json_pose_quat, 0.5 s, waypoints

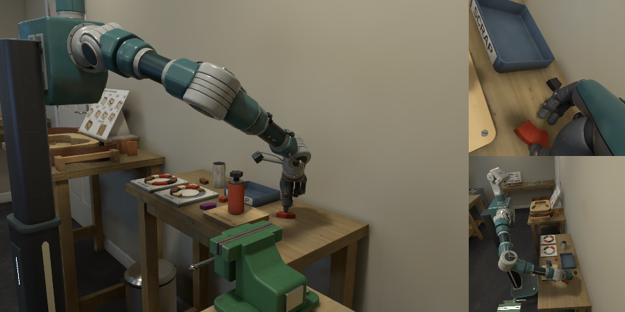R 474 -451 40, 2 2 -100, 84 54 3, 33, tips 16 22 124, 24 70 125, 6 70 125, -10 40 66, -21 40 59. Camera -436 -1062 432, 72 66 -22, 68 -74 1
{"arm": {"position": [0.474, -0.451, 0.040], "rotation": [0.001, 0.480, 0.877, 0.014], "gripper": 0.033, "thumb": [0.016, 0.022, 0.124], "index": [0.024, 0.070, 0.125], "middle": [0.006, 0.070, 0.125], "ring": [-0.010, 0.040, 0.066], "little": [-0.021, 0.040, 0.059]}}

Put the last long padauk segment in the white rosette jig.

{"arm": {"position": [0.474, -0.451, 0.020], "gripper": 0.027, "thumb": [0.015, 0.024, 0.125], "ring": [-0.010, 0.040, 0.067], "little": [-0.021, 0.039, 0.059]}}
